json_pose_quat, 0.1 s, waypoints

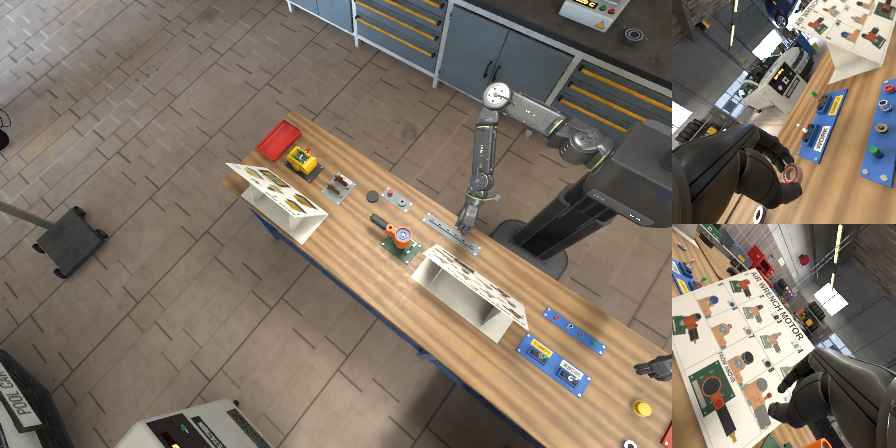R 413 -345 214, 34 0 -94, 87 38 31, 6, tips 12 26 105, 13 53 105, 5 36 62, -9 34 56, -18 33 50. L 442 380 150, 23 -2 -97, -85 49 -20, 19, tips 13 -21 105, 20 -54 106, 6 -53 105, -8 -35 48, -18 -35 43. Base. Camera 983 -309 1548, -20 -31 -93, -64 76 -12
{"right": {"position": [0.413, -0.345, 0.214], "rotation": [0.142, 0.550, 0.817, 0.097], "gripper": 0.006, "thumb": [0.012, 0.026, 0.105], "index": [0.013, 0.053, 0.105], "middle": [0.005, 0.036, 0.062], "ring": [-0.009, 0.034, 0.056], "little": [-0.018, 0.033, 0.050]}, "left": {"position": [0.442, 0.380, 0.150], "rotation": [0.094, -0.500, 0.858, -0.064], "gripper": 0.019, "thumb": [0.013, -0.021, 0.105], "index": [0.020, -0.054, 0.106], "middle": [0.006, -0.053, 0.105], "ring": [-0.008, -0.035, 0.048], "little": [-0.018, -0.035, 0.043]}, "base": [0.000, 0.000, 0.000]}

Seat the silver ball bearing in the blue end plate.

{"right": {"gripper": 0.007, "index": [0.014, 0.054, 0.106], "ring": [-0.009, 0.034, 0.055]}, "left": {"position": [0.432, 0.368, 0.169], "rotation": [0.086, -0.495, 0.862, -0.065], "gripper": 0.004, "thumb": [0.014, -0.035, 0.101], "index": [0.019, -0.047, 0.104], "middle": [0.005, -0.048, 0.103], "ring": [-0.009, -0.036, 0.047], "little": [-0.018, -0.034, 0.043]}, "base": [0.000, 0.001, 0.000]}
